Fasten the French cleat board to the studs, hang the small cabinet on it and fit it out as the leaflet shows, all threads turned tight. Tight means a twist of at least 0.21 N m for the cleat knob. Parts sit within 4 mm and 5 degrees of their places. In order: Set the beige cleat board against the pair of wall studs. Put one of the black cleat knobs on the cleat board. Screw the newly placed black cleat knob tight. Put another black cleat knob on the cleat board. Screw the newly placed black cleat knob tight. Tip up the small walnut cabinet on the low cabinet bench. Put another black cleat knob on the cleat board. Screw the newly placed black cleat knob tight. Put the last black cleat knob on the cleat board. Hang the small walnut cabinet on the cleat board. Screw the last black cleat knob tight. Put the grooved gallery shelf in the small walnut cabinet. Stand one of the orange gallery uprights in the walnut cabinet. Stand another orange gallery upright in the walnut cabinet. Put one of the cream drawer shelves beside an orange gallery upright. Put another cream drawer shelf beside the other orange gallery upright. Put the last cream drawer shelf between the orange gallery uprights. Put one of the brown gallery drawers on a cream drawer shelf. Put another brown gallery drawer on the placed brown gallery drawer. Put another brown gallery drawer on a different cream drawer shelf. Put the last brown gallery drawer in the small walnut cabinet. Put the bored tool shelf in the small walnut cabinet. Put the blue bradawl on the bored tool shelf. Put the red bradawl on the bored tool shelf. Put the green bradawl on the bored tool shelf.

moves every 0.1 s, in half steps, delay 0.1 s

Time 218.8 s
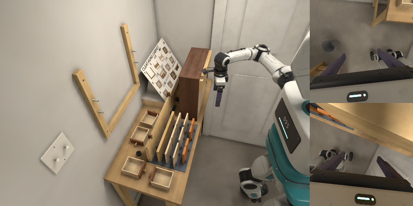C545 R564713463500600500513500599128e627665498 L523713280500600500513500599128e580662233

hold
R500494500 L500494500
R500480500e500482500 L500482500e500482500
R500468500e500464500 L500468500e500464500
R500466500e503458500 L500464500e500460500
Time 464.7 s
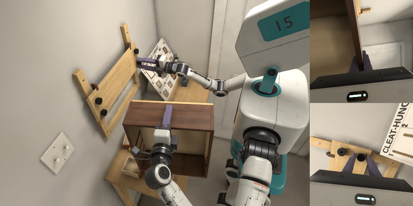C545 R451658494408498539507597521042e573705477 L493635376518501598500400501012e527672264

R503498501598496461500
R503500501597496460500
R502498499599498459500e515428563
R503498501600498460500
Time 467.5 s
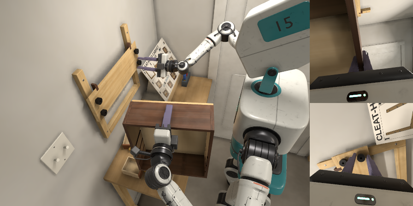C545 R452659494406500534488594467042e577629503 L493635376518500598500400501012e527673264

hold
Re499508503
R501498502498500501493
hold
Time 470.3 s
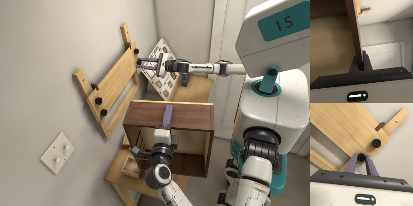C545 R451658494406500534529449581031e579687498 L493635376518500598500400501012e527672264

R500500500399500538500e485558444
R500500500399500538500
R500500500398500536500
R500500500400500535500
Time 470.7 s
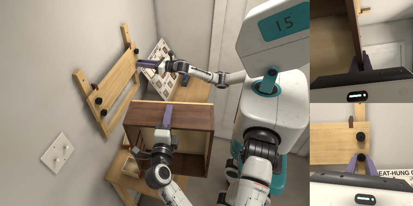C545 R451658494406499534533528590031e576700485 L493635376518500598500400500012e527673264

R500500500401500537500
R500500500399500538500e475530412
R500500500398498536500
R500500500401498537500
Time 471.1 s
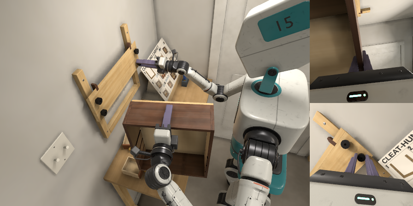C545 R451658494406500535519584551031e570709467 L493635376518500598500400500012e527672264

R500500500401500537500
R500500500398500536500e475496424
R500502500398500536500e489496467
R500502500401500537500e498500492
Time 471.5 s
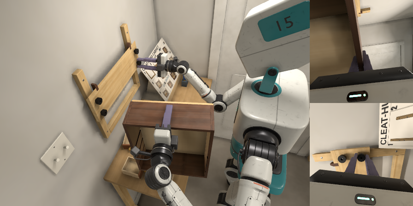C545 R451658494406500534488594469031e564710447 L493635376518500598500400500012e527672264

R500502500400500535500e497500495
R500502500400500535500e492496479
R500502500422500529500e490494468
R500502500463500513500
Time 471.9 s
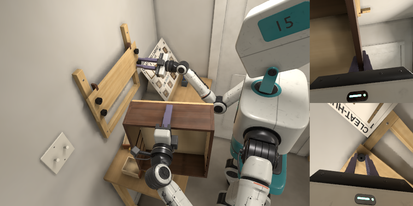C545 R451658494406499534469543415031e563709444 L493635376518500598500400500012e527673264

hold
R500502500499500498500
hold
hold
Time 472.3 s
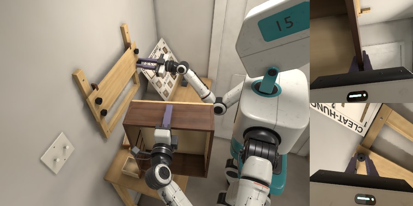C545 R451658494406499534467533411031e562709441 L493635376518500598500400500012e527673264

R500502500503500498515
R500502500503500498511
hold
hold
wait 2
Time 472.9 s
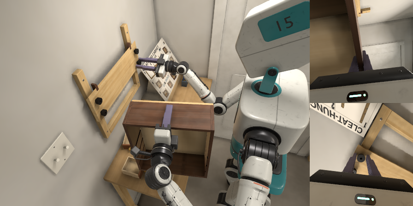C545 R451659495406500534468533411044e562709441 L493635376518500598500400500012e527673264

R503492498508500498500
R503494498543500486500
R503496501581500472500e526512578
R501500502596500465500
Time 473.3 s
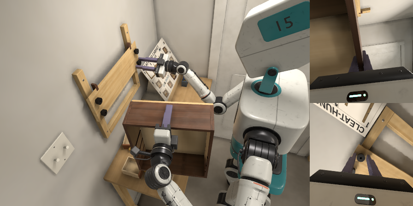C545 R451658494406500534469547417042e563709444 L493635376518500598500400500012e527672264

R503498501599500463500e532496600
R502498499599500463500
R502500499598498464500e531476598
R503500501598498464500
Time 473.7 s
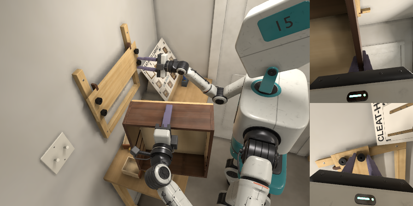C545 R451658494406500535490596473042e570709465 L493635376518500598500400500012e527672264

R503500501599500463500e527460591
R502498499599500463500
R501498502598498464500
R503498501598498464500e518442569
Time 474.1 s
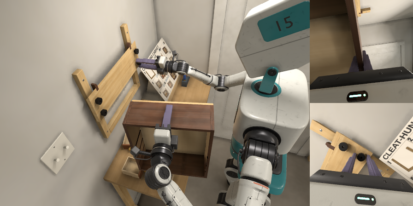C545 R451659494406500535517587546042e575701484 L493635376518500598500400500012e527673264

R503498501598500464500
R503498501598500464500
R502500499599500463500e510434548
R502498499599500463500
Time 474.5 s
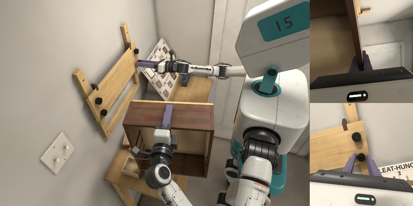C545 R451658494406499535533526591042e579689496 L493635376518500598500400500012e527673264

R503498501597500462500
R502500499597500462500
R502498499599500463500e503438524
R500498500599500463500
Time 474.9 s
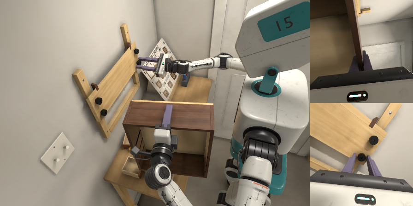C545 R451659494406500535532458585042e580676504 L493635376518500598500400500012e527673264

R501498502598500464500
R503500501598500464500e501442513
R503498501599500463500
R502498499599500463500
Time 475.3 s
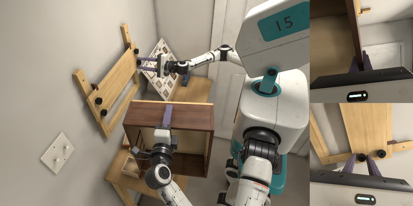C545 R451659494406499535509403522042e580663508 L493635376518500598500400500012e527673264

R502500499599500463500
R503498501599500463500
R503498501599500463500e496442498
R502498499598500464500
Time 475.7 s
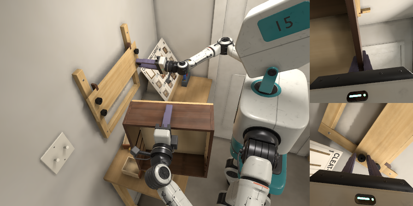C545 R451659494406499534485411457042e580653508 L493635376518500598500400500012e527673264

R502498499598500464500
R502500499599500463500e491446489
R502498499599500463500
R502498499599502463500
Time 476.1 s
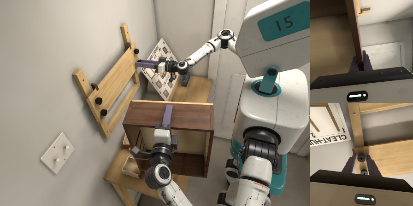C545 R451659494406499534467480408042e578641507 L493635376518500598500400500012e527673264

R502500499598502464500e487440478
R503498501598500464500e492458484
R503496501591500466493e499484494
R503500501556500477500
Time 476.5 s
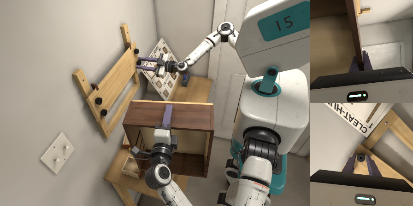C545 R451658494406499534471556422042e576630503 L493635376518500598500400500012e527673264

R503500501521500492500
R502500499
hold
R501498502498500501493
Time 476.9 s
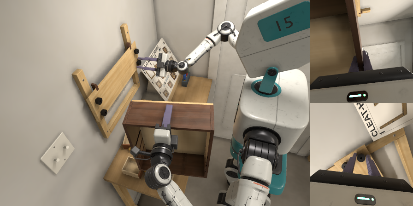C545 R451659494406500534478577440035e576629503 L493635376518500598500400500012e527673264

hold
R502500499500500500493
hold
R502500499500500500493
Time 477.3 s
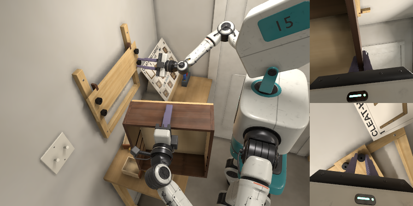C545 R451658494406500534478576439029e576629503 L493635376518500598500400500012e527673264

R502500499492500502500
R502500499457500514500
R502500499422500529500
R502500499404500535500
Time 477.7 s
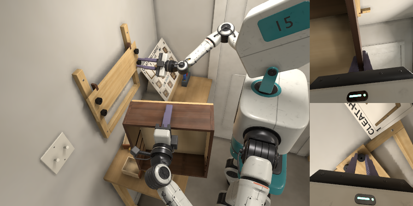C545 R451658494406500534472560425029e577631504 L493635376518500598500400501012e527673264

R502500499401500537500
R502500499399500538500e510552513
R502500499401498537500
R502500499401500537500
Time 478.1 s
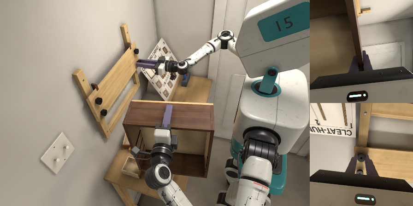C545 R451658494406500534466484407029e579643508 L493635376518501598500400501012e527673264

R502500499401500537500
R502500499401498537500e505550501
R502500499401500537500
R502500499401500537500
